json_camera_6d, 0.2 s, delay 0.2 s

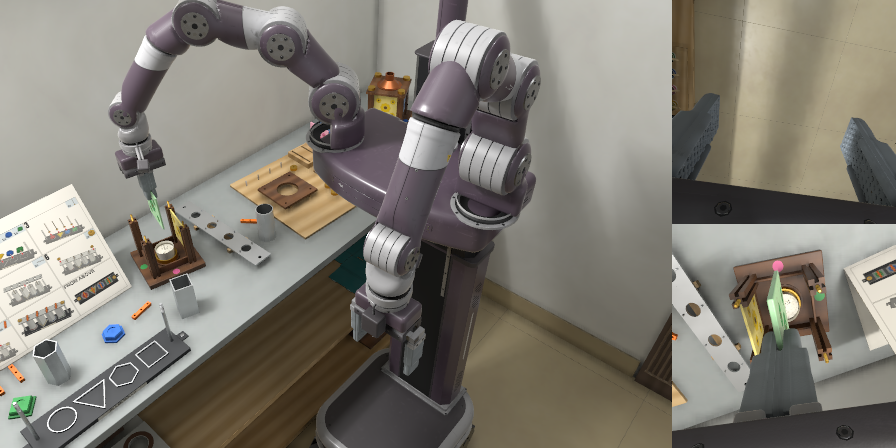R -445 -75 1386, 1 76 65, -83 37 -42, 3. L 81 204 956, 1 76 65, 75 42 -51, 94. Base. Camera 1108, -1 -76 -65
{"right": {"position": [-0.445, -0.075, 1.386], "rotation": [0.558, 0.532, -0.637, -0.830, 0.372, -0.417], "gripper": 0.003}, "left": {"position": [0.081, 0.204, 0.956], "rotation": [0.661, -0.495, 0.564, 0.751, 0.421, -0.509], "gripper": 0.094}, "base": [0.000, 0.000, 0.000]}

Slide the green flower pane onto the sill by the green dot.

{"right": {"position": [-0.464, -0.073, 1.393], "rotation": [0.558, 0.532, -0.637, -0.830, 0.370, -0.417], "gripper": 0.000}, "left": {"position": [0.083, 0.203, 0.956], "rotation": [0.660, -0.494, 0.565, 0.751, 0.422, -0.508], "gripper": 0.094}, "base": [0.000, 0.000, 0.000]}
